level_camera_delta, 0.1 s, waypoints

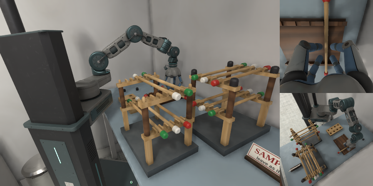R 213 376 991, 0 100 0, 93 0 -36, 40, tips 0 -30 157, 30 0 157, 0 29 157, -29 0 157. Base. Camera 431, -4 37 93, 100 10 0

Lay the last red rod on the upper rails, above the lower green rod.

R500512500500500500493t500504500i496500500m500496500r505500500 B500500500
